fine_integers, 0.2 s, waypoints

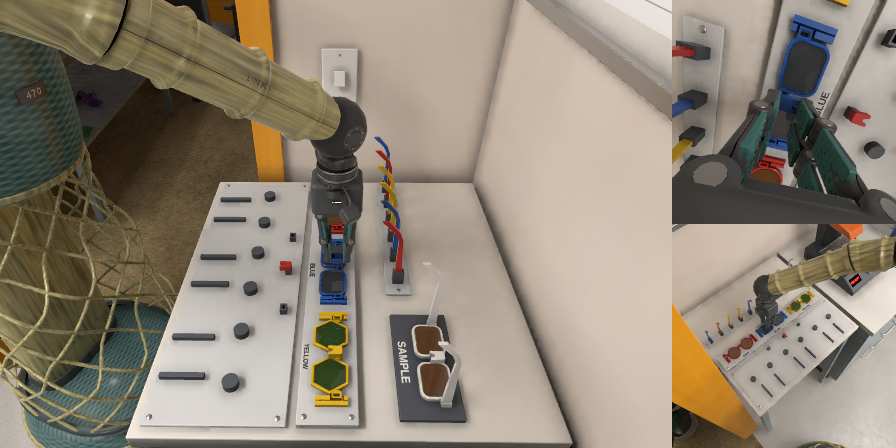R 790 3 53, 0 0 -100, -95 -32 -1, 20. Base. Camera 990 -554 592, -26 72 -64, 94 34 0
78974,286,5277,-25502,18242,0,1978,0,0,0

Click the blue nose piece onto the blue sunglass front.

79004,310,4394,-25545,18186,1,0,-1,0,-3
